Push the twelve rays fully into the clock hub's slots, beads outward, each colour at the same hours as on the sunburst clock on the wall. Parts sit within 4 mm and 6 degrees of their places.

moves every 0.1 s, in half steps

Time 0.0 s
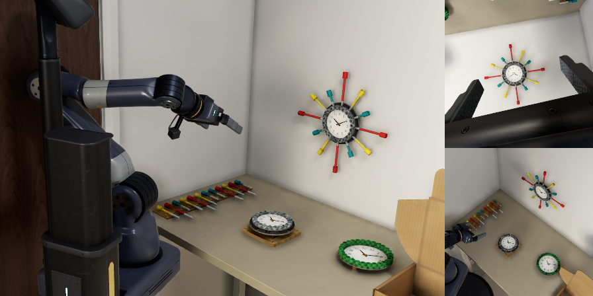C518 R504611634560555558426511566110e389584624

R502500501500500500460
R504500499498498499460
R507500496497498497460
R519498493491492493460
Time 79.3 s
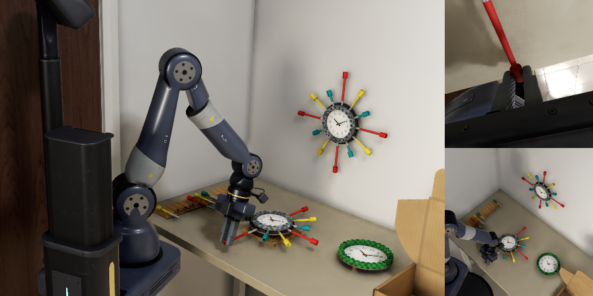C518 R509693618479595479569499428014e474568616

R507504506
R509502507
R508502508
R508500508
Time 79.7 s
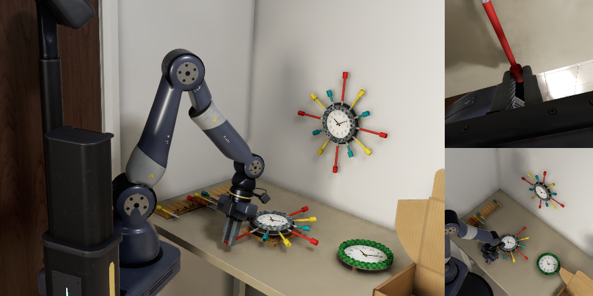C518 R510693620478595479569499428014e476569617

R508498508
R512498510
R514500510
R517498513502500499500
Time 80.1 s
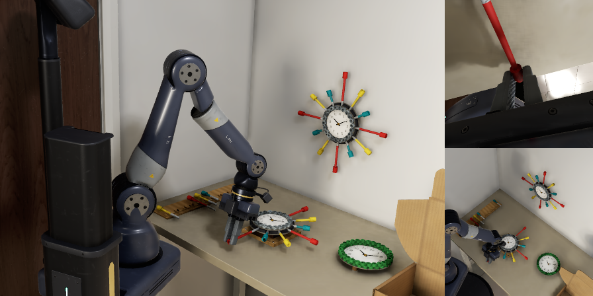C518 R512693621478595478569500428014e477570618

R513498512
R511498511
R511498511
R511498511
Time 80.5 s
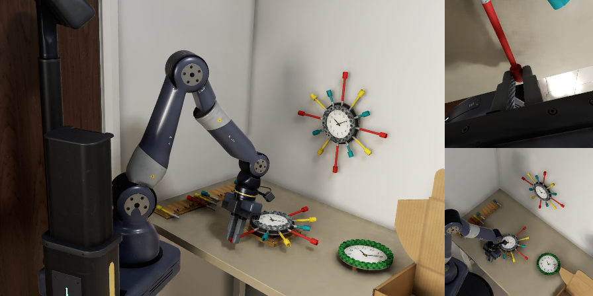C518 R514693623478595478569500428014e478570619

R512498510
R510500509
R509500507
hold
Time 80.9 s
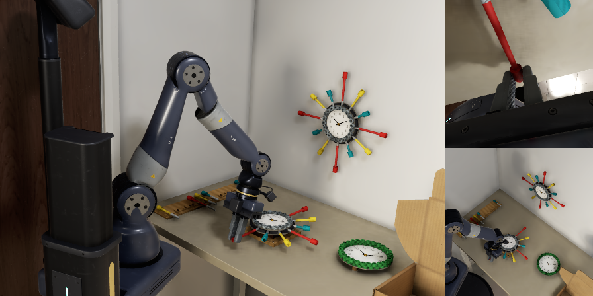C518 R515693624477595478569500428014e479571619

R505498504
hold
hold
R500500500500500500500
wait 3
R502500501500500500511
R503498503501500498500
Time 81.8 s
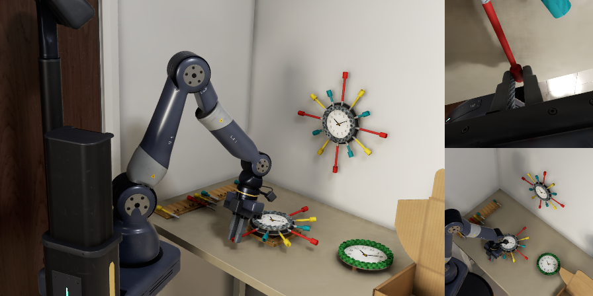C518 R515693624478595478569500428019e480571619

hold
hold
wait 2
R498496499
R498488499
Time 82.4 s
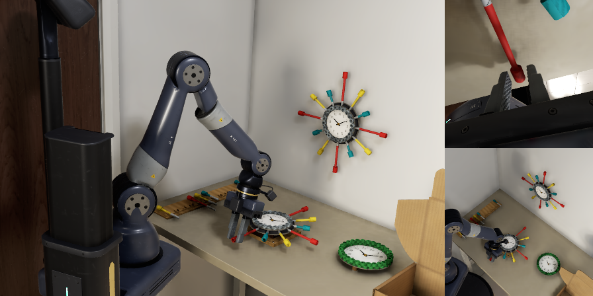C518 R515693624478595479569500428025e479570619

R498478499
R495462503501502498500
R486454513501508498500
R471454529501518496500
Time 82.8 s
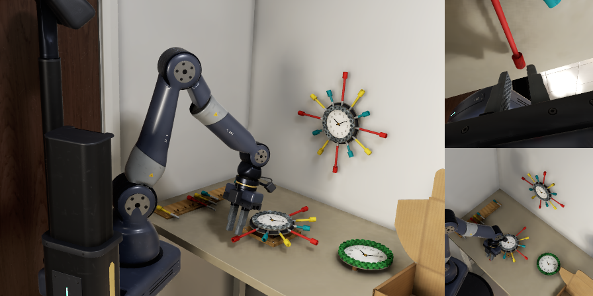C518 R514686625479596480567499426025e472568617

R453464549502532494500
R431480570504548493500
R416492585505562491500
R410498591504574493500
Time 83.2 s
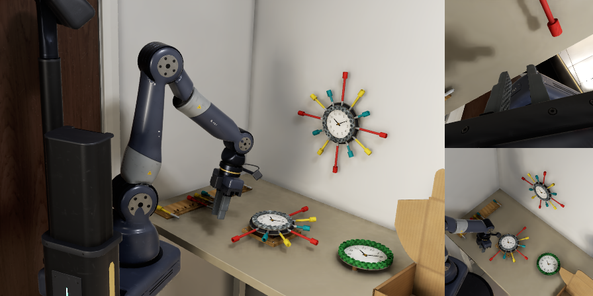C518 R500680639479597489540498408025e460565616

R407500596505580495500
R407502596507582498500
R407504596506580502500
R407508596507580506500
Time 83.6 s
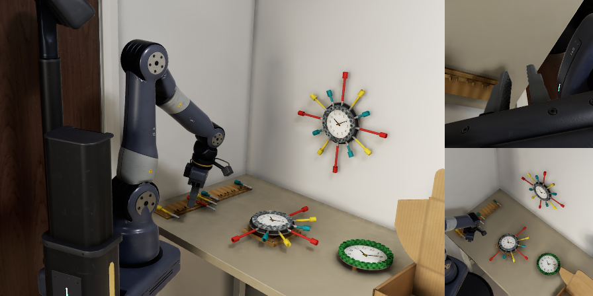C518 R480681660479598505481501402025e451563614

R410514593506576508500
R415520588506570510500
R427526575506556510500
R447526556506540508500
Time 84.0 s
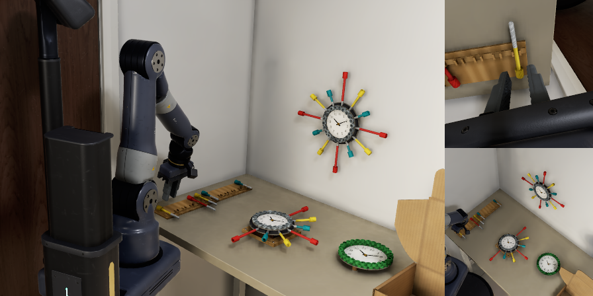C518 R461685679479596519436501423025e450564619

R467520536505524505500
R482514520
hold
R499502502
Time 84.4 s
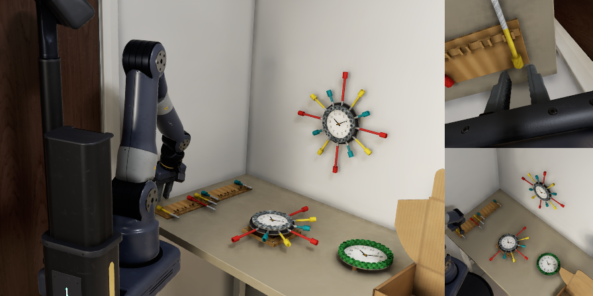C518 R457688684479595523428501431025e451565624

R500500500500502500500
hold
hold
R498518501
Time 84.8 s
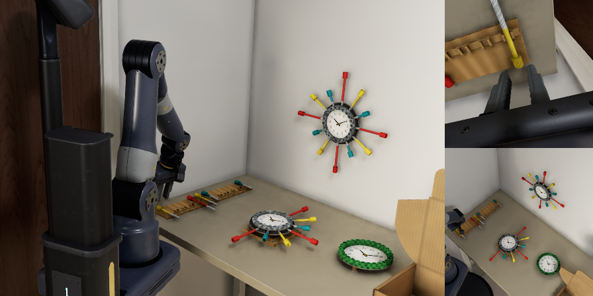C518 R456688684479595523427501431025e451565624

R494536507
R493540509
R494534507
R495524503
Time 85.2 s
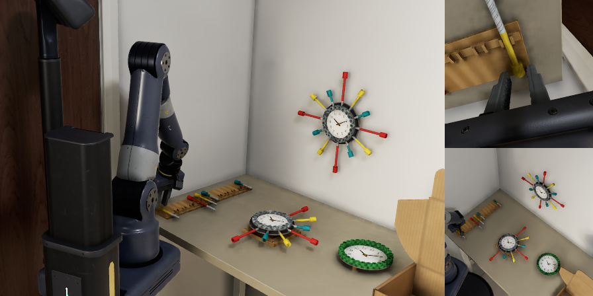C518 R455696686479595523427500431025e453567633

R498514501
R498506501
R500502500
hold
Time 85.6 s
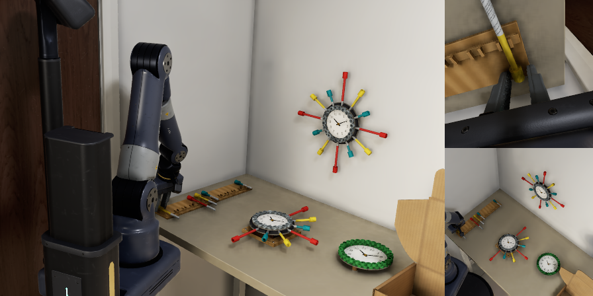C518 R454698686479595523427501431025e454568635

hold
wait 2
R500498500500500500485
hold
hold
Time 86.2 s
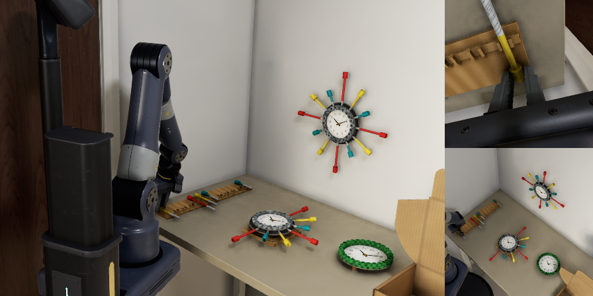C518 R455698686479595523427500431016e454568635

hold
hold
R501500498500500500495
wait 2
R500494500
R500484500
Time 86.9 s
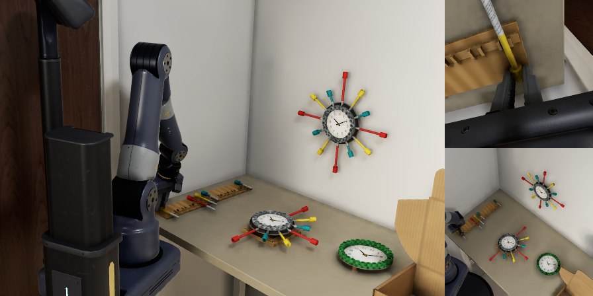C518 R454697686479595523427500431014e454568635

R502468499
R506448493500498500500
R515438483500490500500
R529442469500480500500
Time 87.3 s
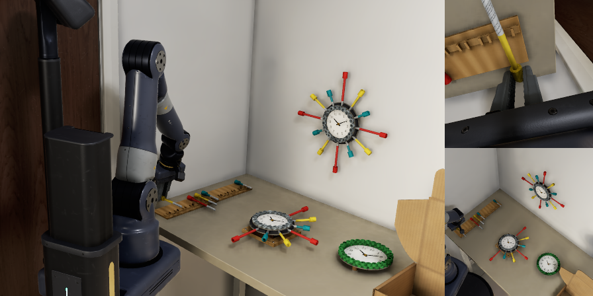C518 R457686684478595522431501427014e451565624

R547458451500464500500
R564478433500448500500
R576492421499434502500
R584500415498424501500
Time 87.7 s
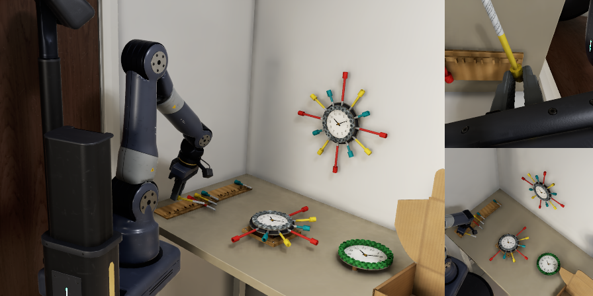C518 R471681669471595512466501406014e452564617

R586502414498422499500
R585502412498428499500
R582504413498438499500
R576506420498454499500
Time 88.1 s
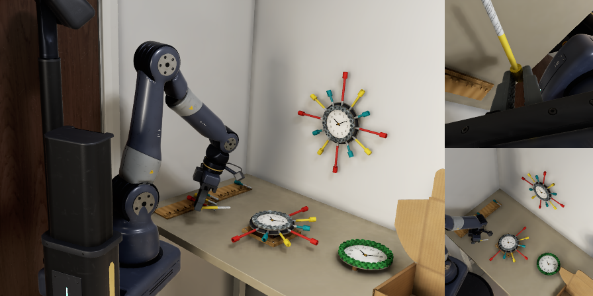C518 R489682651469595497514501401014e459565619

R568514434499470498500
R555526453501486498500
R541534472500494500500
R528536489
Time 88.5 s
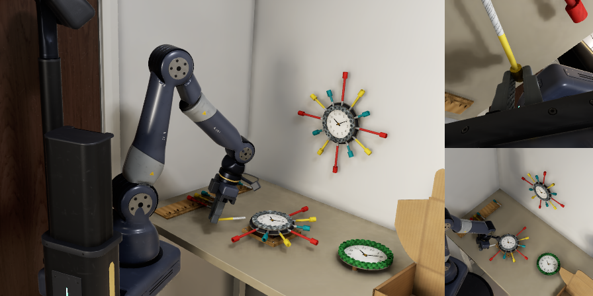C518 R500687642470595493524501403014e468567620

R518530501
R510518503
R504508499
hold
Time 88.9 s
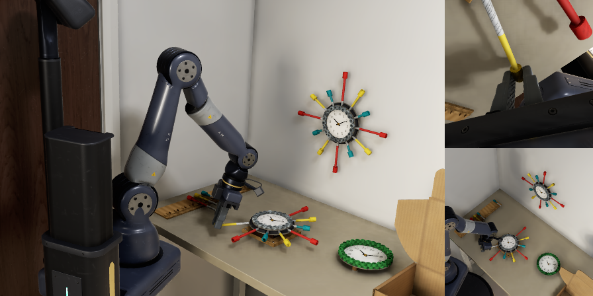C518 R502691642470595493524501403014e473569622

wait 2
R500500500
R504502501
R508504502
R508506502
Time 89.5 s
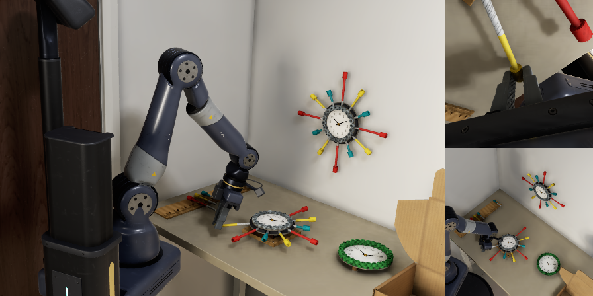C518 R503692642470595493524501403014e474569622

R508506502
R510506503
R510504503
R510502503
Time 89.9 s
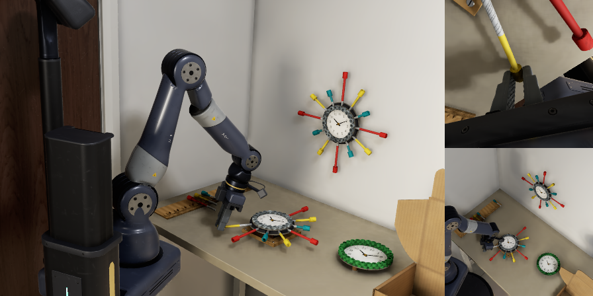C518 R505693643470595493524501403014e476570623

R510502501
R512500501
R513498504499500498500
R515498504499500498504
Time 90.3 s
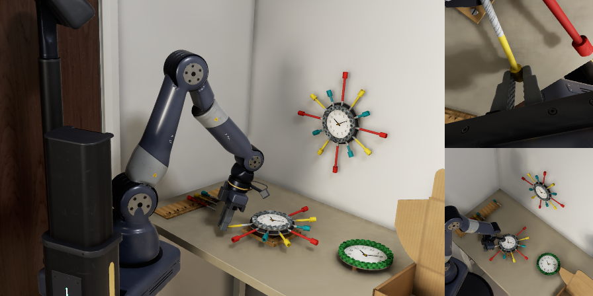C518 R506693643470595493524500403014e478571624

R515498504
R515498504
R515498504
R516498502
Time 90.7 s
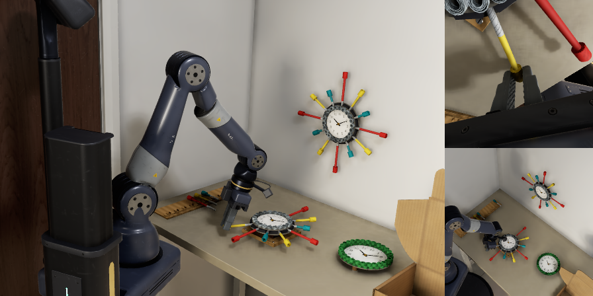C518 R509693644470595492524500403014e479571624

R516498502
R515498504
R515498504
R512498503
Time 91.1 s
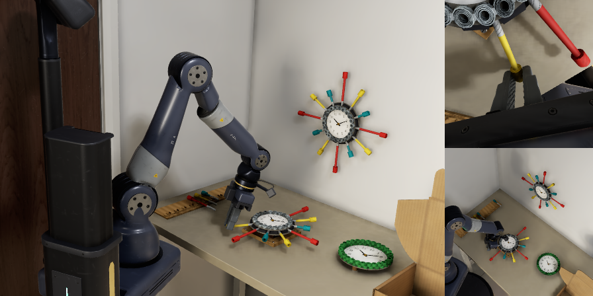C518 R511693644470595492524500403014e481572625

R510500503
hold
hold
R508498502501500498511
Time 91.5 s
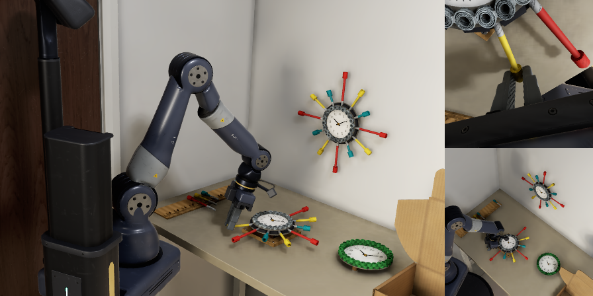C518 R511693644470595492524500403014e481572625

R506498502
R500500500
R496498501
R496490501
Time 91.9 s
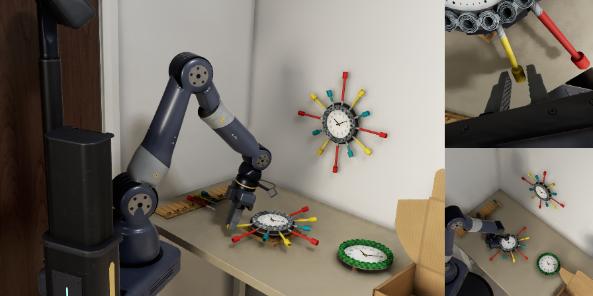C518 R512692645471595492524500403025e481572625

R498482499
R499468502502498501500
R497456510504496501500
R493452525508486502500
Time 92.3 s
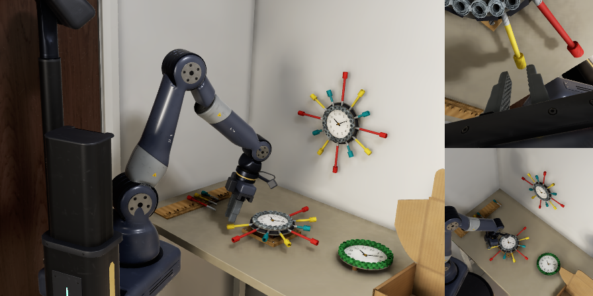C518 R511685646471595494527502404025e476570623

R488460544513472504500
R482476566522454504500
R477490583530438504500
R474498594537426502500
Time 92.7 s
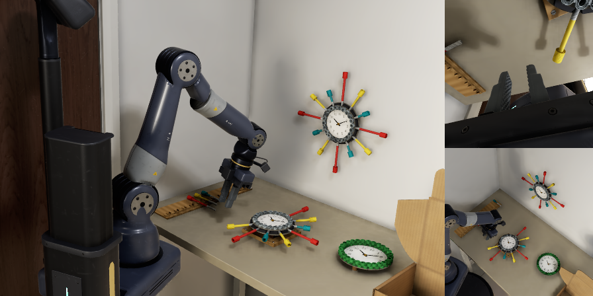C518 R507680662470595499561519423025e472569625

R475500597539422501500
R475500599542420497500
R476500601543418493500
R474500601542418491500
